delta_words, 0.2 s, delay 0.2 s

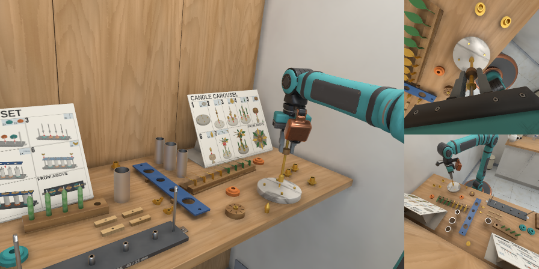R 311 351 961, 0 100 0, 100 0 -4, 25. Camera 517, 3 32 95, 100 -8 0

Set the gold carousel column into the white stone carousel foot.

R left 1 down 4 tipaway 0 close 24
